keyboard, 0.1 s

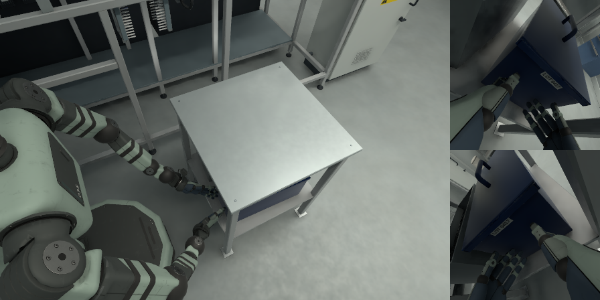R -37 1051 419, -26 9 96, 77 62 15, 24, tips 46 87 63, 22 120 83, 4 129 86, -14 122 82. L -39 1050 426, 59 9 -80, -60 -62 -51, 25, tips 46 -87 63, 22 -120 79, 3 -129 86, -14 -121 82. Camera 1172, 3 84 55, 100 -3 0

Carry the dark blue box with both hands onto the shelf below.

R> d5 w2 L> d5 w1
